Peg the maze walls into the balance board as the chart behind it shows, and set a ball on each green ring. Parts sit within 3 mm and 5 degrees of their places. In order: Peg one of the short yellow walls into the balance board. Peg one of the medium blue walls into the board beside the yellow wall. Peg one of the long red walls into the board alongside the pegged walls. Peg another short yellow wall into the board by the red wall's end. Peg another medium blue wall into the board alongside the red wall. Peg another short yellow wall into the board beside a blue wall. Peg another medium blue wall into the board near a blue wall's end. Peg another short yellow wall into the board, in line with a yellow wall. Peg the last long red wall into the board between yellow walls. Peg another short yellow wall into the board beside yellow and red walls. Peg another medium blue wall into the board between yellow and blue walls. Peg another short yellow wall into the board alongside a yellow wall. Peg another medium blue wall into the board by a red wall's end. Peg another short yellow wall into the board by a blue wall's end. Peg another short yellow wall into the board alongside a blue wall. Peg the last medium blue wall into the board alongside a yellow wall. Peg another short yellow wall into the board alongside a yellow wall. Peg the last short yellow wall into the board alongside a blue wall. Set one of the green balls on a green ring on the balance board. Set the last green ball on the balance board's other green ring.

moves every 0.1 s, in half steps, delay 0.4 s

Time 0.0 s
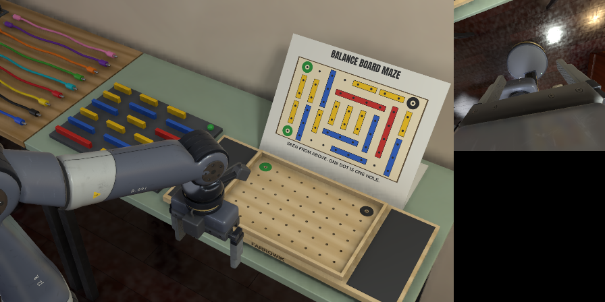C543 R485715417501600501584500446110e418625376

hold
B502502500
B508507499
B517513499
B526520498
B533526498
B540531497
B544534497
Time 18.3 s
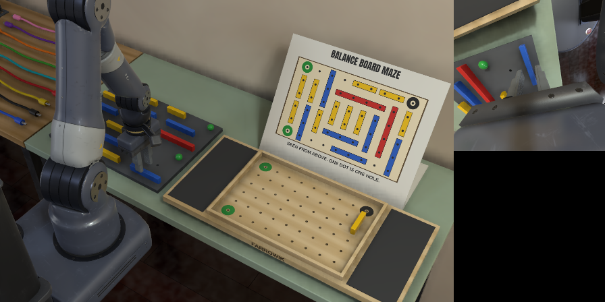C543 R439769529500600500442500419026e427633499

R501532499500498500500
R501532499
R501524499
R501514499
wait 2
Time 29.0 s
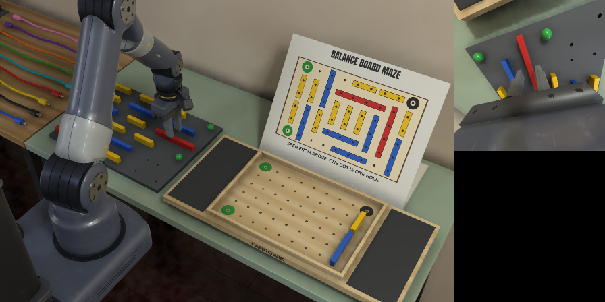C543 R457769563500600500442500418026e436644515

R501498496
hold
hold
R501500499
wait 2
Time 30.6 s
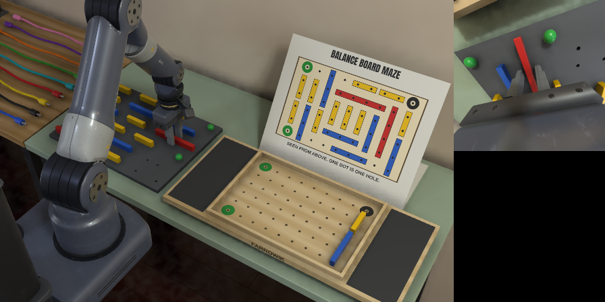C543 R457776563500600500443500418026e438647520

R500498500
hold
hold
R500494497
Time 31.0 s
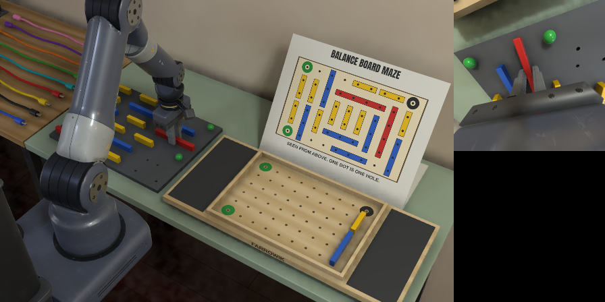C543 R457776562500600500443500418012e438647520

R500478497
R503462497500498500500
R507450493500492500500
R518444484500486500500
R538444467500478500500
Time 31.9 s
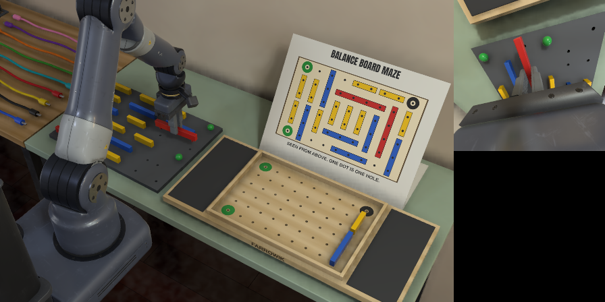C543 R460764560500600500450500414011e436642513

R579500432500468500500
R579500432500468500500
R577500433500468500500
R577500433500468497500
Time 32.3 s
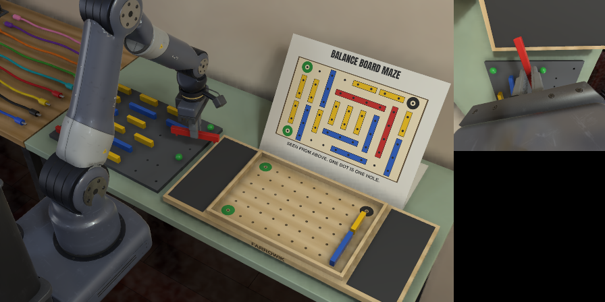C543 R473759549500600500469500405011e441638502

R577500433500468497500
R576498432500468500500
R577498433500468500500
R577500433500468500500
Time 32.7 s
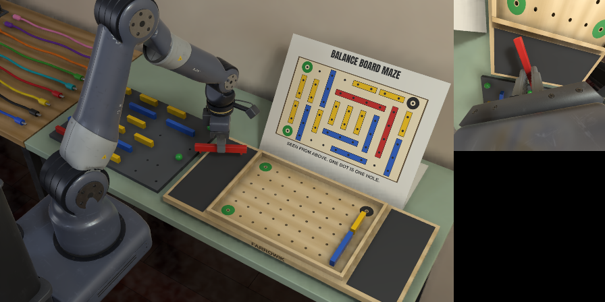C543 R493759532499600500496500400011e449638496

R577500433499468499500
R579500432499468499500
R577500433500468500500
R577498433500468500500
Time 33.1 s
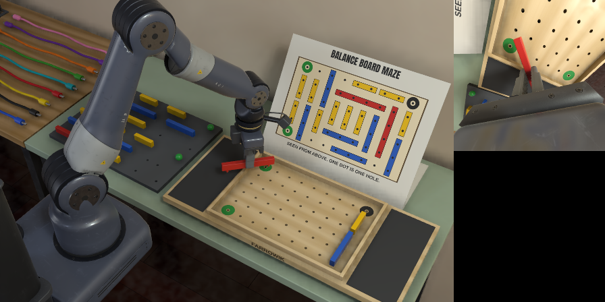C543 R508759519500600501517501401011e457640489

R579498432500468500500
R575500433500468500500
R576500432500468500500
R577500433500468497500
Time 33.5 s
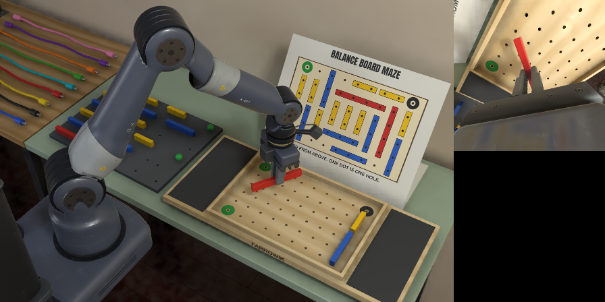C543 R528759502500600500543500410011e467644483

R575500436500468497500
R562502446500470500500
R548506457500472500500
R534510469499476499500
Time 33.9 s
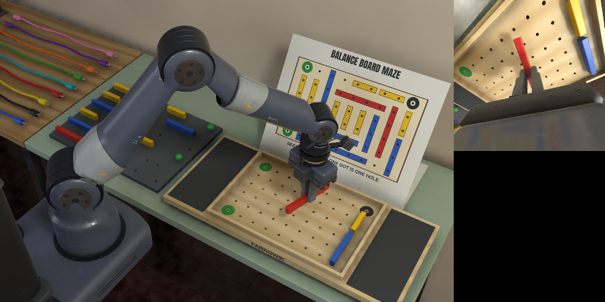C543 R545759487499600500564501423011e476650476

R520510483499484499500
R507504493
R500500497501498499500
hold
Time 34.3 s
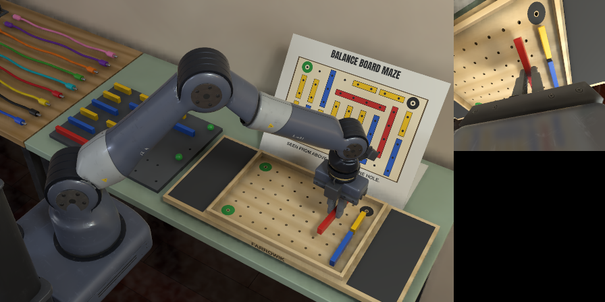C543 R558760476499600500579501439011e485659471

R499498501500500500500
R499498501
hold
hold
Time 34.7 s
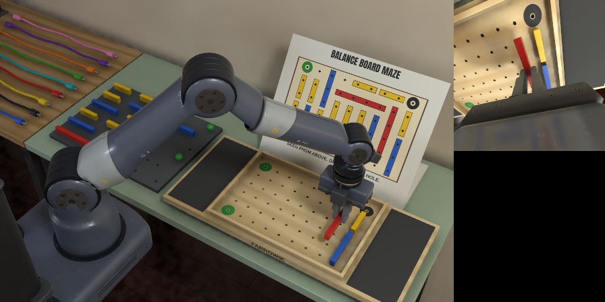C543 R560761474500600500583500444011e487661470

hold
R496498501
hold
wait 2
R499512501
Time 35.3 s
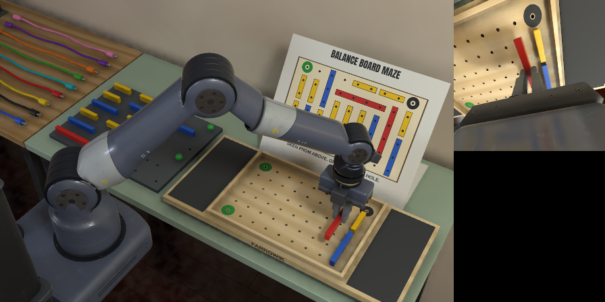C543 R560761474500600500583500444011e487661470

R499526501
R499528501
R499524501
R497522500
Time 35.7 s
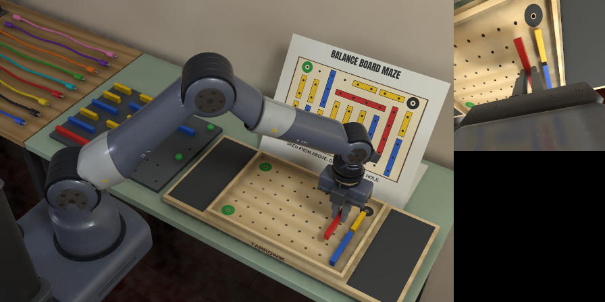C543 R559761475500600500583500444011e487661470

R497518500
R497510500
hold
R499502499
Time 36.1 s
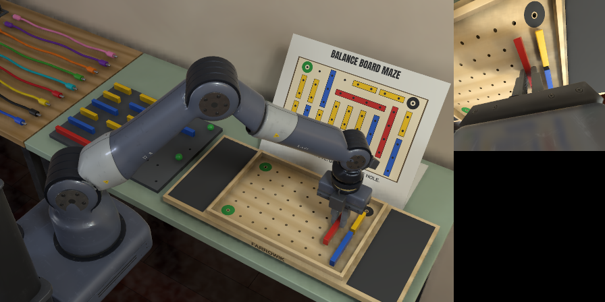C543 R560767475500600500583500444011e489663470

hold
R499498499
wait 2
R499498501
R499498501500500500510
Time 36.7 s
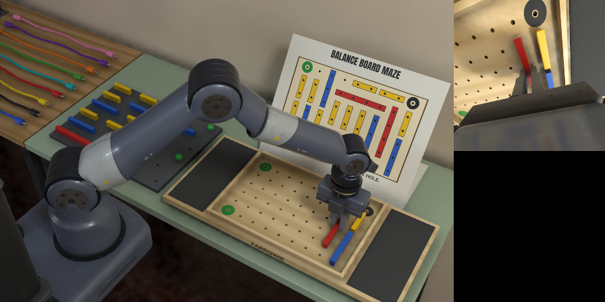C543 R559770475500600500583500444011e489664470

R499498501500500500508
hold
R499500499
R499498499
R499480499
R497460500
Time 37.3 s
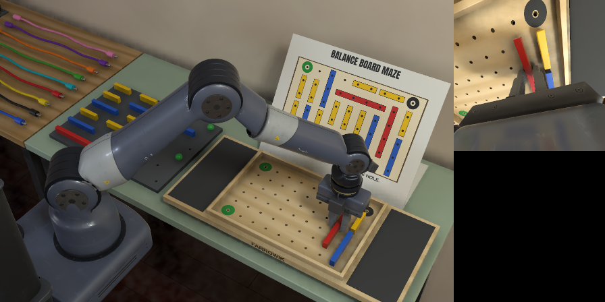C543 R559770475500600500583500444019e489664470

R482460510500504500500
R461474526500512500507
R442486541500520500500
R428492550500526500500
R420496556500528500500
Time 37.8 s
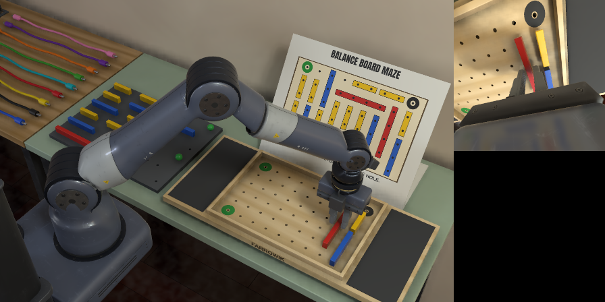C543 R559765475500600500583500444019e488662470

R414498558500528500500
R414498558500530500500
R413498560500530500500
R413498560500528500500
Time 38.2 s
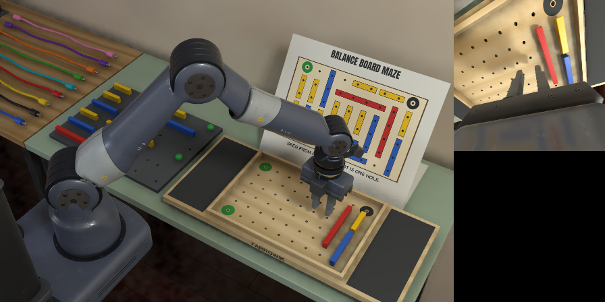C543 R550762482500600500576500435026e480654474

R414498558500528500500
R414500558501530501500
R413500560501530501500
R414498558500530500500
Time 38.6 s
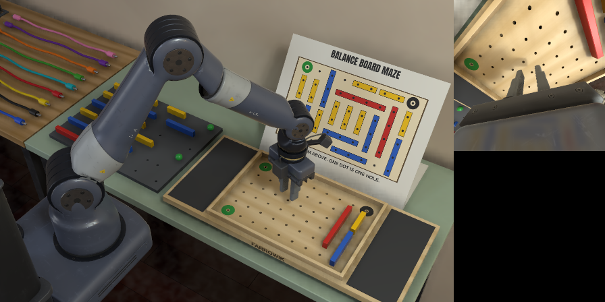C543 R532762495501600500559500419026e470645480

R414498558500530500500
R417498558500530500500
R414498558501530501500
R414500558501528501500
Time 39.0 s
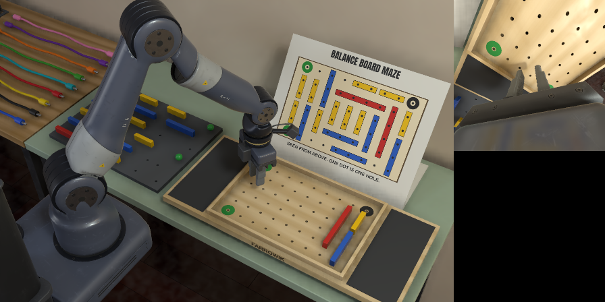C543 R510762510501600500537500407026e460640486

R414500558500530500500
R417500558500530500500
R414498561501530501500
R413498560501530501500
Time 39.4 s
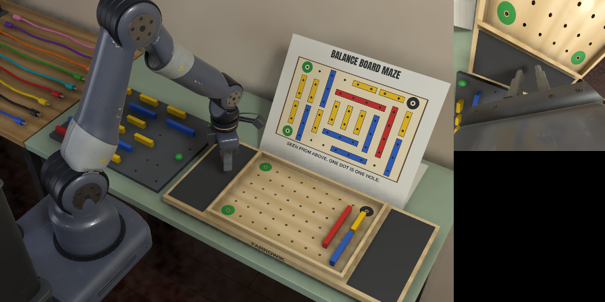C543 R494762521501600500518499402026e450637492

R415500560500530500500
R417500558500530500500
R415500560501530501500
R415502560501530501500
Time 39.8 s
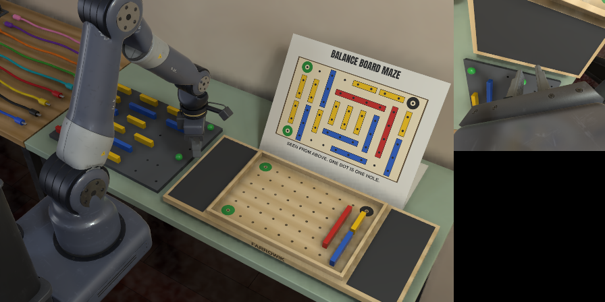C543 R472762536501600500493500400026e441635497

R420508558501530501500
R428518550501530501500
R445524538500528500500
R465528524500524500500
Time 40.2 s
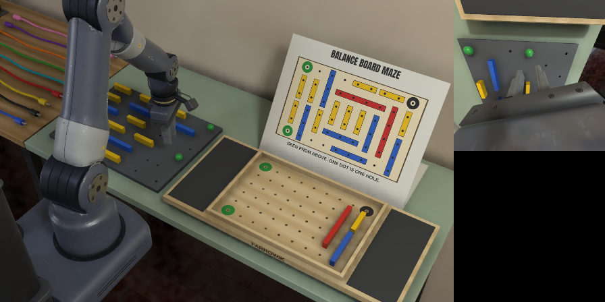C543 R453762550501600500470500405026e432636504

R482526513501518501500
R493516504501510501500
hold
hold
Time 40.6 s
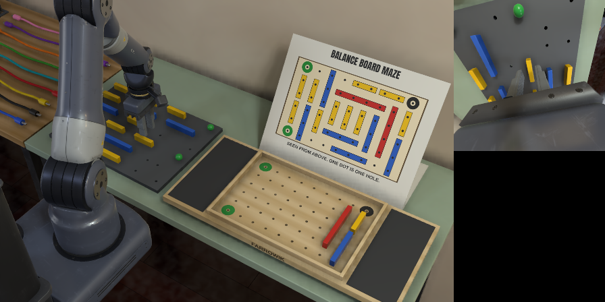C543 R438765560500600500452500412026e426639512

R501500499
hold
R500512497
R500526497501502499500
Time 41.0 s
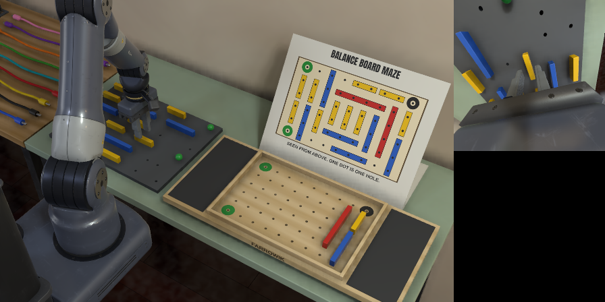C543 R435769563500600500443500418026e425642516

R500532497
R500528497
R500514497
R501504499
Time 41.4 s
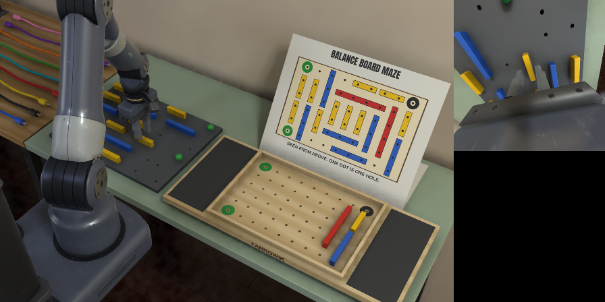C543 R435771563500600500443500418026e425642517

hold
R501500499500500500474
hold
R500498497
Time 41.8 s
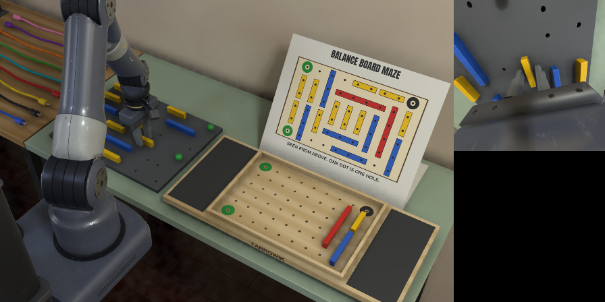C543 R434776563500600500442500419026e426645521

hold
hold
hold
R501492499
R501476499
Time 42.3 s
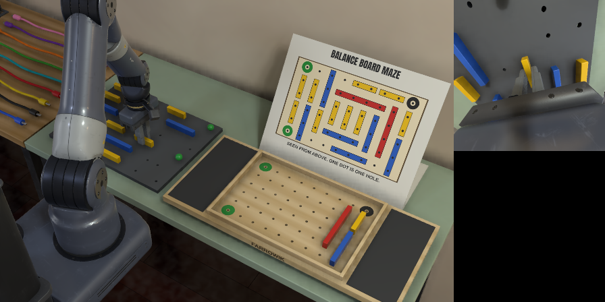C543 R435777563500600500442500419011e426645521

R503460497
R510448493
R525444486
R547446476
R568454466
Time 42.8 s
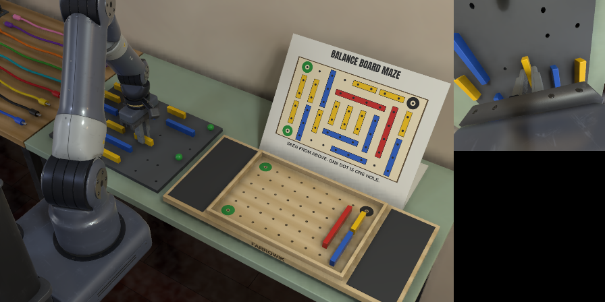C543 R435774563500600500442500419011e426644519

R582472457
R590488454
R593496451
R594498450500498500500
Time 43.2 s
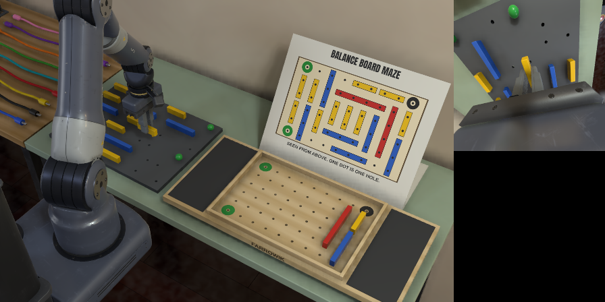C543 R440763560500600500442500418011e427638509

R593500451
R595500453
R595500453
R595500453
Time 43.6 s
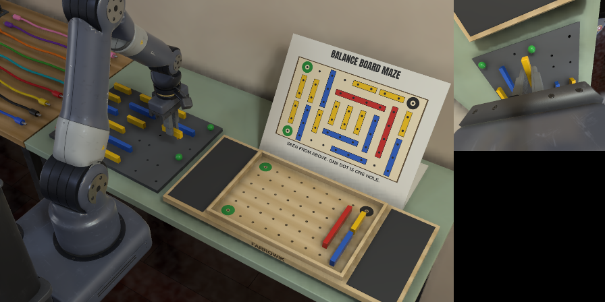C543 R457759552500600500442500419011e434636502

R592500453
R596500451
R595500453500500500500
R593500451
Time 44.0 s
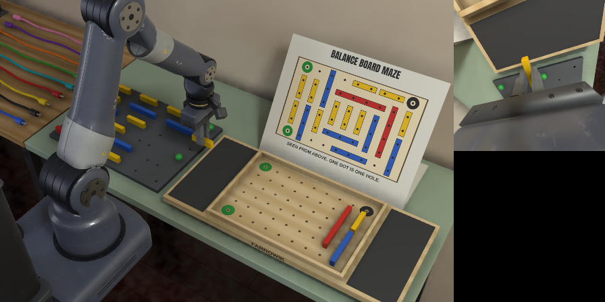C543 R481759540500600501443500418011e444637498

R592500453
R595500453
R593500454
R593500451
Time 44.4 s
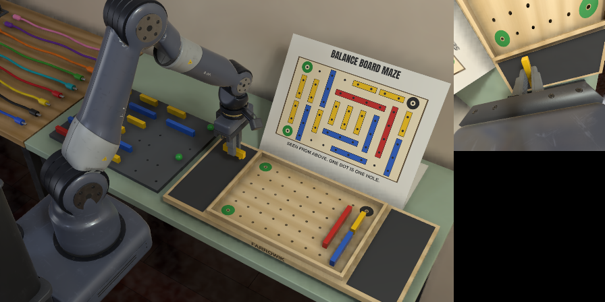C543 R501759529500600500443500418011e454640494

R593498451
R595498453
R594500453500498500500
R592500453
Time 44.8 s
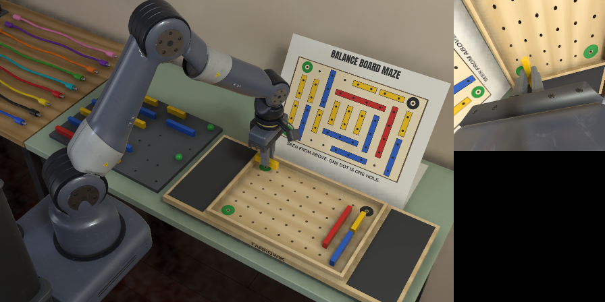C543 R522759519500600500443500418011e465645490

R592500453
R586500456
R575502461
R558506470
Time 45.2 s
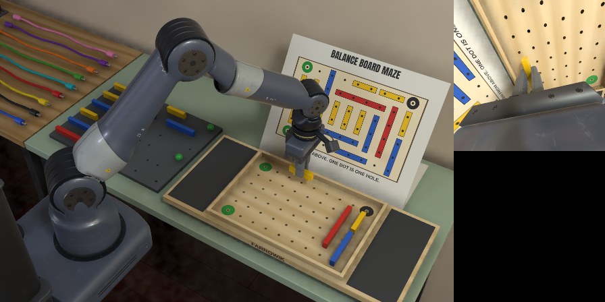C543 R543759508499600500443500418011e477653486

R537510480
R521510487
R508504494
hold
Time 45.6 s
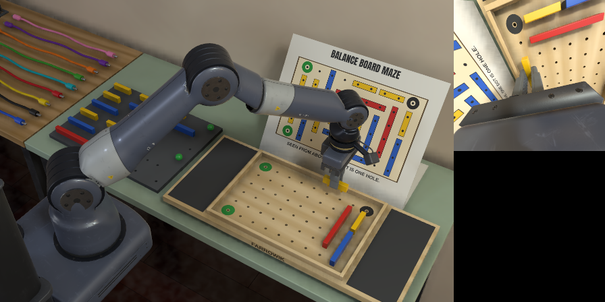C543 R562759499499600500444500417011e488665482

hold
R497512500
R497526500
R497530500
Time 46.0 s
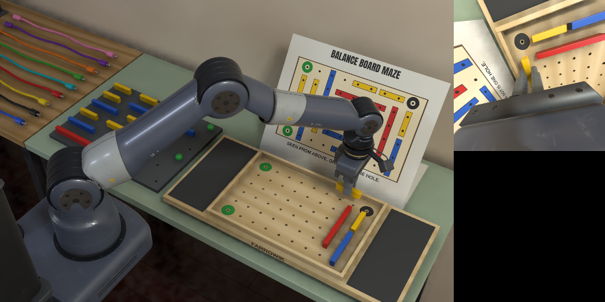C543 R568761496500600500444500417011e492670480

R499522499
R499522499
R499518499
R497510500
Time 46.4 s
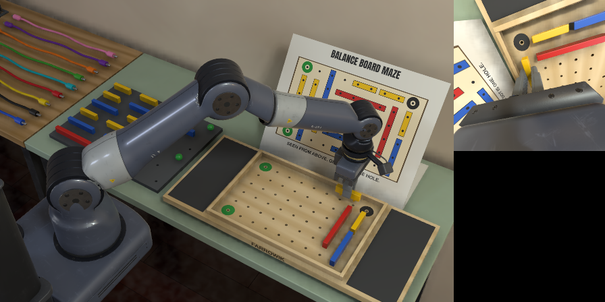C543 R568764496500600500444500417011e493672481

hold
hold
R497500500500500500510
R497500500500500500508
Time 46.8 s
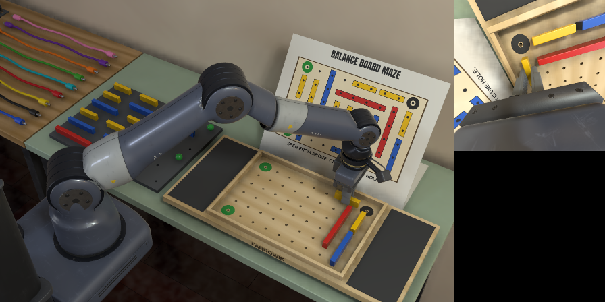C543 R568770496500600500444500417011e494674481

hold
hold
R499486499
R499464499
